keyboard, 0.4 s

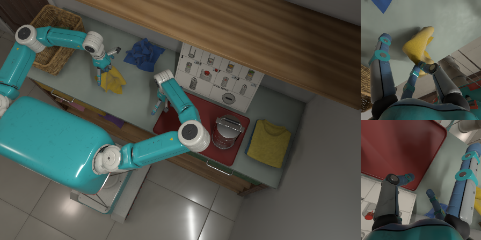R -67 1176 526, 0 100 0, -72 0 70, 39, tips 0 -26 123, 95 0 110, 0 26 124, -93 0 111. L -365 1147 680, 0 100 -1, 95 0 -32, 0, tips 0 1 123, 75 0 122, 0 -9 128, -83 0 119. Base. Camera 1330, 0 94 34, 100 0 0

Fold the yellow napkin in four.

R> a7 r2 w3 k1 e4 j2 x27 thumb 0 7 -2 index -2 0 1 middle 0 -9 -4 L> r11 s3 q4
